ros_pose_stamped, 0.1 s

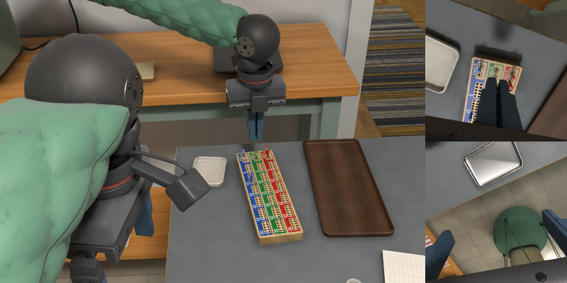R 634 95 246, 0 0 -100, 0 -100 0, 110. L 712 601 78, 0 0 -100, 96 29 0, 3. Camera 799 -199 626, -18 80 -57, 98 18 -5
right_pose: {position: {x: 0.6337, y: 0.0951, z: 0.2463}, orientation: {x: 1.000, y: 0.000, z: -0.001, w: 0.001}}
right_gripper: {position: 0.1100}
left_pose: {position: {x: 0.7124, y: 0.6013, z: 0.0783}, orientation: {x: -0.594, y: -0.805, z: 0.001, w: 0.000}}
left_gripper: {position: 0.0030}

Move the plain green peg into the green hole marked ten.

right_pose: {position: {x: 0.6338, y: 0.0950, z: 0.2461}, orientation: {x: 1.000, y: 0.000, z: 0.000, w: 0.001}}
left_pose: {position: {x: 0.7210, y: 0.5738, z: 0.0804}, orientation: {x: -0.594, y: -0.804, z: 0.001, w: 0.001}}
left_gripper: {position: 0.0001}
